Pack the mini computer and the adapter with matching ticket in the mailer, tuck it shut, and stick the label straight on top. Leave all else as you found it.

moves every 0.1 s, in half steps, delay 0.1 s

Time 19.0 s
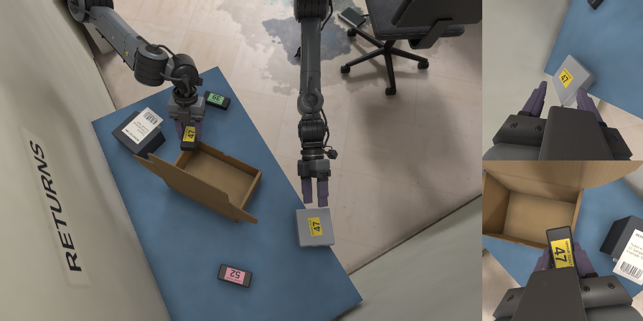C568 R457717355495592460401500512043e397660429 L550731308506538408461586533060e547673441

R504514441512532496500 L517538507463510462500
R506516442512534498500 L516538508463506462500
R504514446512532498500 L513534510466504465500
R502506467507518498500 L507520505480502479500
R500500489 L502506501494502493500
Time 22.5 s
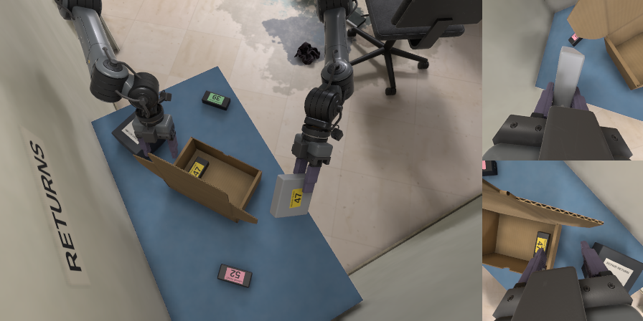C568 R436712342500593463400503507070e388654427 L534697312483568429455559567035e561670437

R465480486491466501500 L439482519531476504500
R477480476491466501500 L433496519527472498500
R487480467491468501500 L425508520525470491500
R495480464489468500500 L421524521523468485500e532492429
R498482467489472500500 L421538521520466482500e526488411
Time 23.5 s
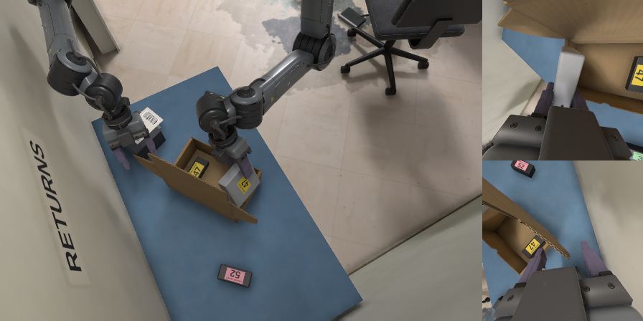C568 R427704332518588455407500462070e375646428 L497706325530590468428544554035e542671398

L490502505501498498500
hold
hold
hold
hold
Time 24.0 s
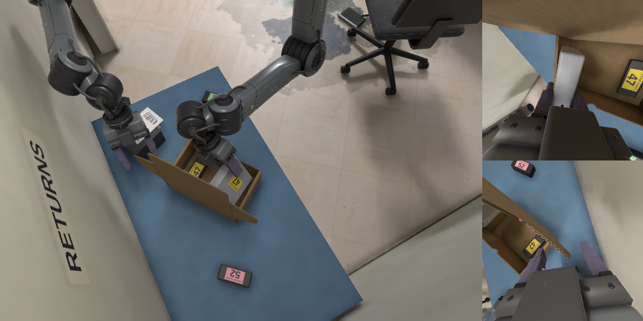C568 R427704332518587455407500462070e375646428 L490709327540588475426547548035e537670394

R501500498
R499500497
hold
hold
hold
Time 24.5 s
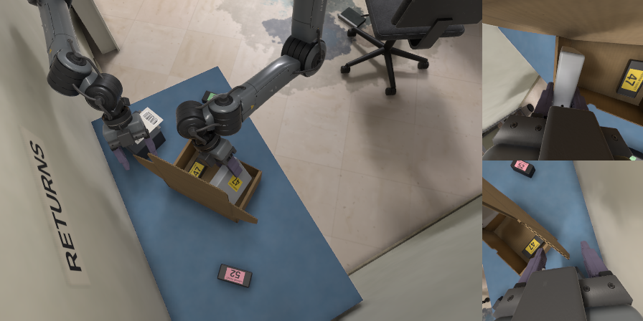C568 R427704332518587455407500462070e375646427 L490709327540588475426547548035e537670394

L501530498497496501500
L503562499497492501500
L504568500498492499500
L501560498498494499500
L499544497497496501500
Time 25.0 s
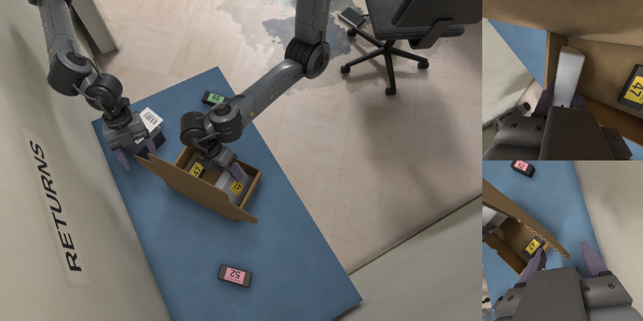C568 R427704332518587455407500462070e375646427 L490722327541588476424548544035e539669392

L500530500499498502540
L500514500500500500540
L500502500500500500540
L500498500500500500540
L500498500500500500540
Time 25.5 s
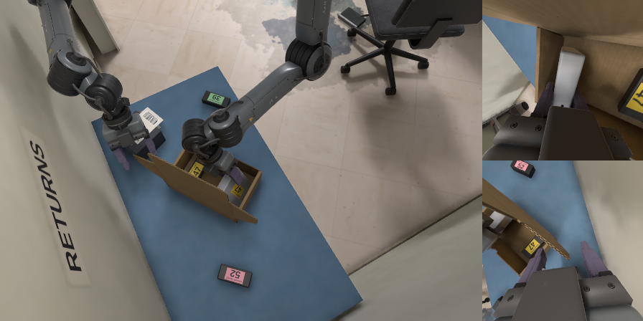C568 R427704332518587455407500462070e375646428 L490727327541588476423547543044e540668390

L500500500500500500539
hold
hold
L497500501
L490510505
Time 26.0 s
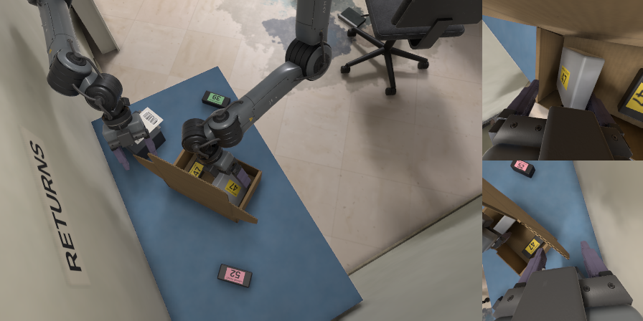C568 R427704332518587455407500462070e375646427 L490727327541588476423548543090e540668390

L484520509
L481524510
L480526512
L481526510
L482526508
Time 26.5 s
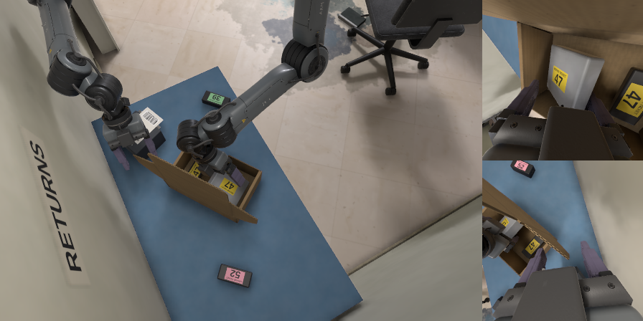C568 R427704332518587455407500462070e375646427 L486733329542588476423548543090e537668388

L484522509
L486516509
L486510509
L484502509
L481478510
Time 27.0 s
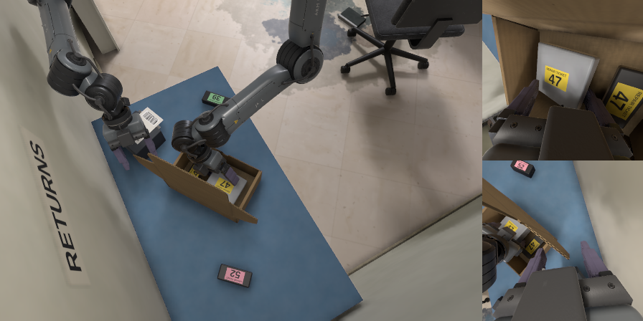C568 R427704332518587455407500462070e375646427 L481738332541588476423548543090e534667387

L481454510499500502500
L491442501499504504500
L508442486496508509500
L533460459492516520500
L555478438488526532500
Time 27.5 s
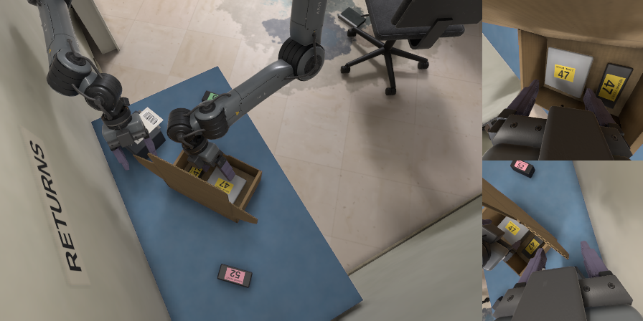C568 R427704332518587455407500462070e375646427 L480725331534590472422544546090e535668390

L563484426486532535500
L562482425485532537500e605478507
L558482428484532537500e608464499
L560480429482532536500e606456499
L557478430482532536500
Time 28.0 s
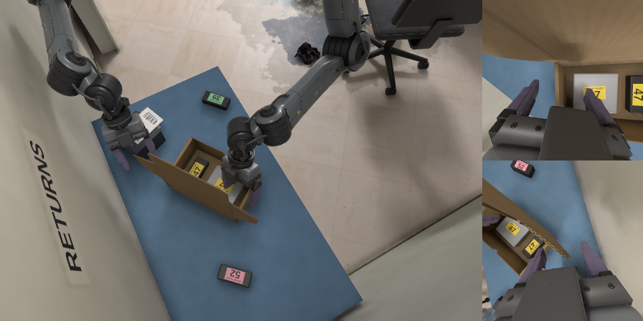C568 R427704332518587455407500462070e375646428 L495721313497590457426527562090e563664392

L549470435484532535500
L525456447492532531500
L499442463502534529500
L472426478511538526500
L461422491517538522500
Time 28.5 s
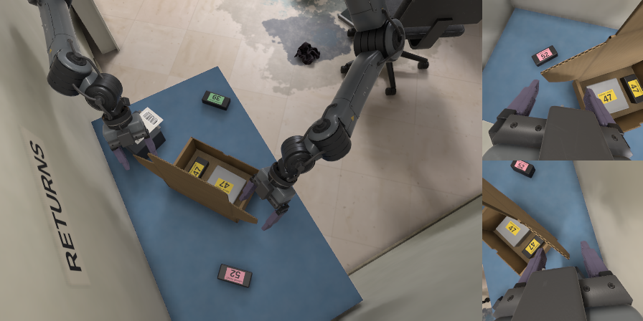C568 R427704332518587455407500462070e375646428 L503708297453578459445511583090e579653389

L471450497514524514500
L489484500
hold
hold
R504500480498496499500 L493514495
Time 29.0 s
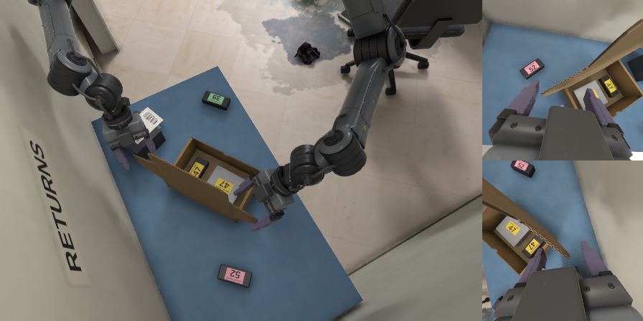C568 R427704332518587455407500462070e375646428 L499699297441576473457500591090e576649379

R507500466498492499500 L486528492
R504498474498494499500 L481532493501500498500
L485530494501498498460
L498520506500486500460
L511508517497472503460
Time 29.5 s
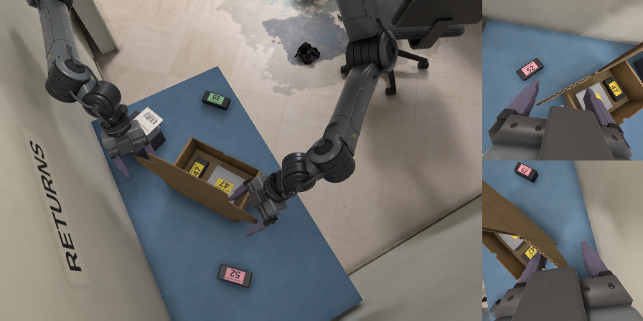C568 R428703327520587455409500459070e376645424 L495706295442577472456500590090e572651378

L515502523497466503500
L512500524497466503500
L502498527496466505460
L498500532496466505460
L493500534497466503460
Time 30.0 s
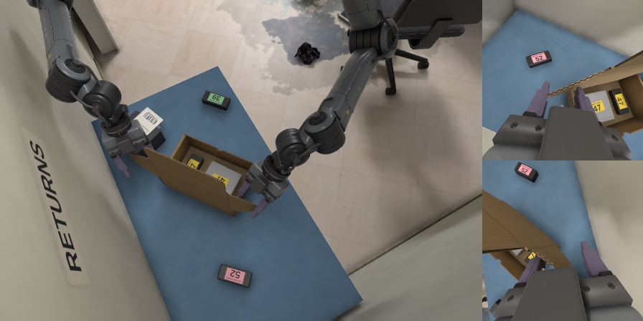C568 R428704327521587455409500459070e376645424 L498707300451574454432500573050e578657393

L489500532497466503460
L483500532495466502460
L483502532495468502490
L493504517497478501492
R506500500 L503506503501492498495
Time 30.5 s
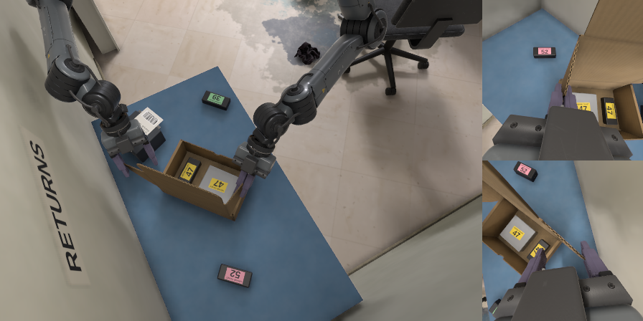C568 R427704327520587455409500459070e376645424 L495706310465570438413499549007e576662408

R516500508
R527500519 L503502499499500497494
R537500527500498500500 L500500500499500497481
R543500532500496500500
R545500539500490500500
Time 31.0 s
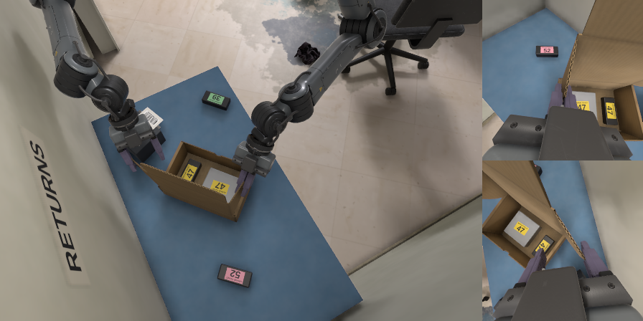C568 R433704332520587455409500459070e377647426 L495707310468571437411500545006e576663409

R545502545501484498500
R545502544501478498500
R552502538500472500500e501498498
R560500522500472500500
R560498506500478500500
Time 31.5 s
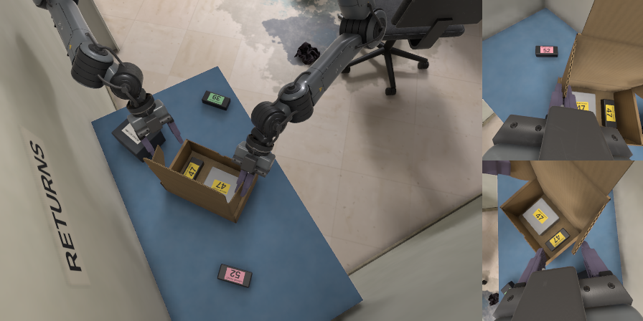C568 R446704343528587459419499442070e377649429 L495707310468571437411500546006e576663409

R539498500501486498500
hold
R500500500
R500500500
hold
hold
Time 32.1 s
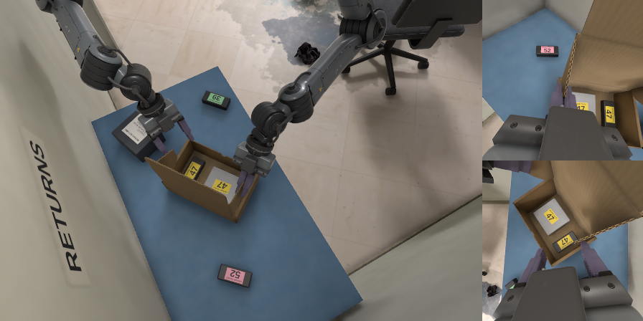C568 R452704343532587462424500436070e380648425 L495707310468571437411500545006e576663409

R494504498500496500500 L499502504494496504500
R492506499498494499500 L499506508486492508500
R496510505498496499500 L501510513481494510500
R502514512 L505512515479498511500
R506516513 L507514516477500510500
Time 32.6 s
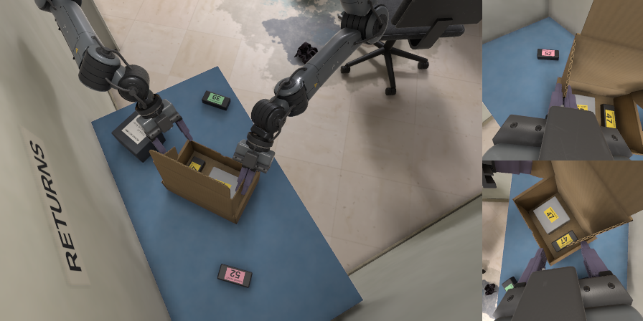C568 R451705344534586462425500433070e379649426 L495708312467562429409500542006e577663414

R507518516 L507516516476500512500
R509520516498498499500 L505518515473500513500
R509520516 L506520513473500513500
R507522516 L506522513473500513500
R508522514 L506524513473500513500
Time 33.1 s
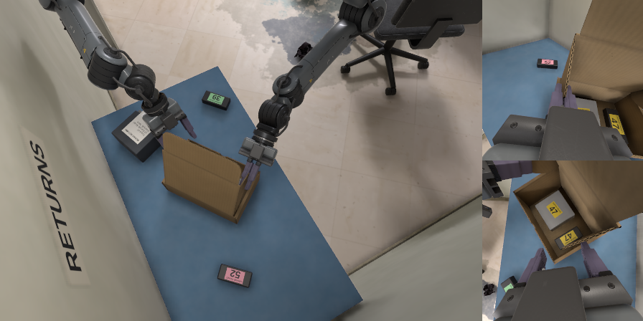C568 R453711348534586462426500433070e379651430 L497713316461537416409499541006e577663423

R506524511 L505524510473500513500
R501518509498500499510 L505524510476500512500
R476492506496496500500 L502516507487500506500
R450460496493490502500 L499506504497500501500
R445432476491484505500
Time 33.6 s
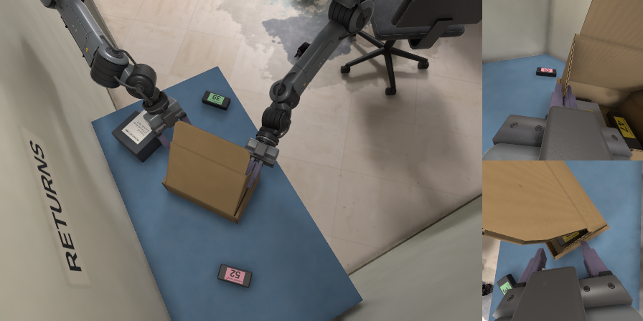C568 R451712351535585461427498431077e377653434 L499717318459515410409499542006e571667428

R453420467491482507500
R461414461489482506500
R468418462489482506500
R487426461489482506500
R513436462487482506500
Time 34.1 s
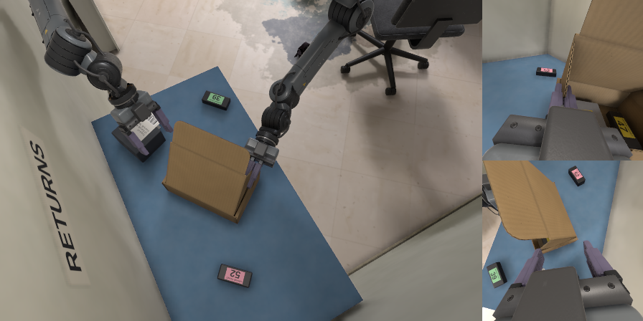C568 R440690341536583458440486421080e369642429 L499717318459515410409498541006e571667428

R542446463488482504500
R563456465488482504500
R578466466488484504500e539484451
R581476474488488504500
R566494496490492503500
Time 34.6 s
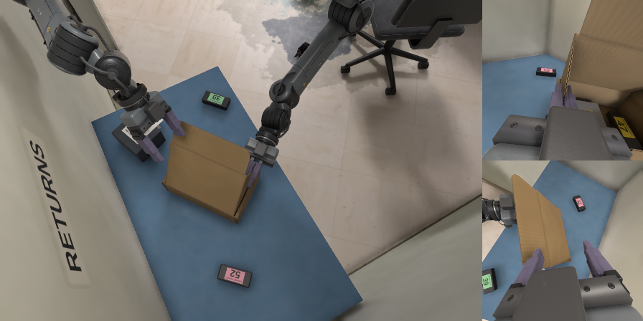C568 R455678331540579455455474415080e375636417 L499717318459515410409499541006e571667428

R547514518496494500500
R527532530
R519544533
R516556530500500500500
R512562524 L500500500
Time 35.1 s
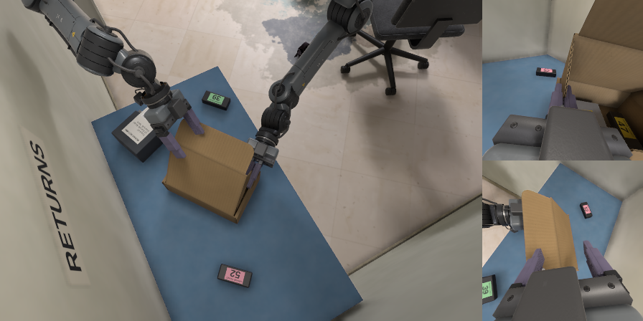C568 R465684336541578453458471414080e380640416 L498718318459514410409499541006e571667428

R507564516
R501564509
R499562504
R497560501
R498540499
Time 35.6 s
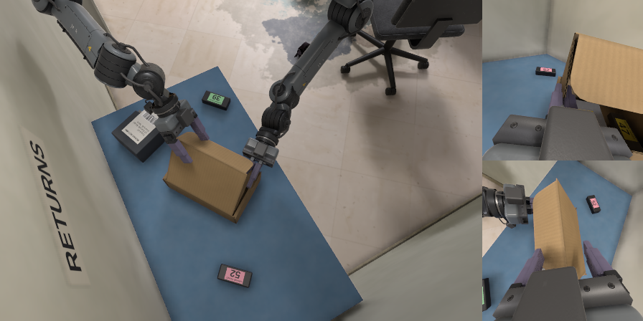C568 R466697338542578453458471414080e381646422 L498718318458515410409498542006e571667428

hold
hold
R496502499499502502471
hold
hold
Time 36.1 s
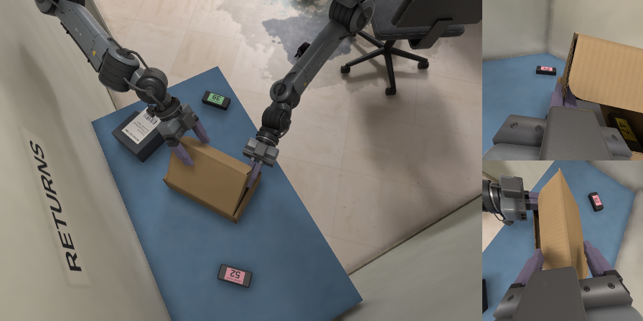C568 R466702338541578453458471414080e382647422 L499718318458517411409498542006e572666428

hold
hold
L500498500497500501500
hold
hold
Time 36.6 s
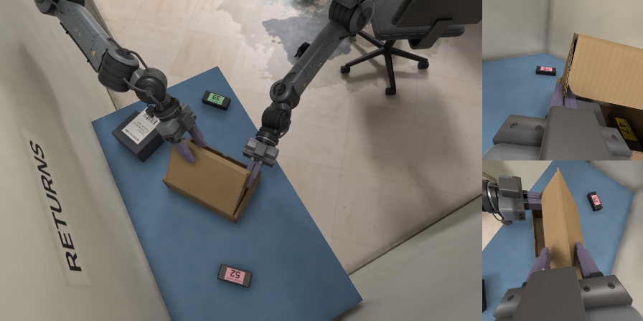C568 R466702337541578453458471414052e382647422 L498718318458516411409499542006e571666428

hold
hold
L500498500497500501512
hold
hold
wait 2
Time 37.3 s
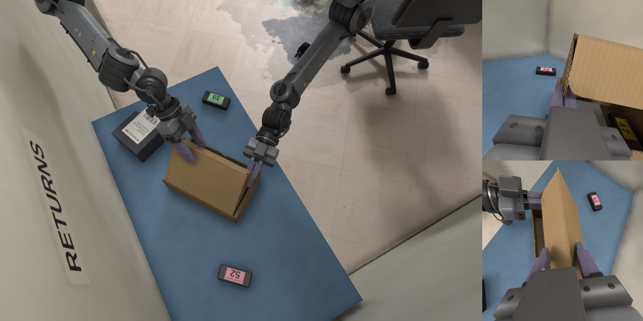C568 R466702337541578453458470414052e382647422 L499718318458516411409499542011e571666428

L500502500500500500500
L506500513e511496504
L516496536e524488520
L525494557e531480536
L528492560e532478538
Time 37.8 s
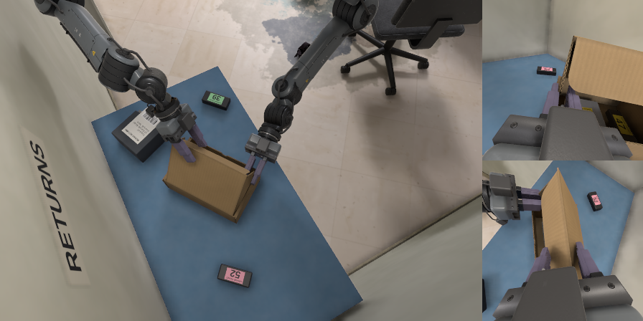C568 R466702337541578453458470414052e382647423 L501717323458516411409499542018e574665429

R506508502496500500500 L530490555e533476537
R512516507487500501500 L536490551e534472535
R521524512479500505500 L534492539e527476525
R526530515472500506500 L519496518e513488511
R524534516468500509500 L504498501
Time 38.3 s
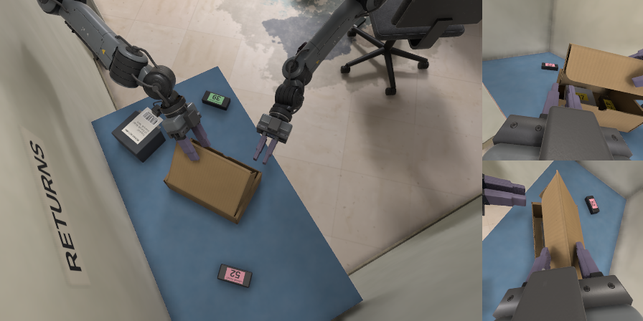C568 R469705339539573444459459419052e381650426 L509715336458516411409499542018e583658439

R515538517468500511500
R511536515471500512500
R506532511475500514500e510508502
R505528509478500513500
R503526508479500511500
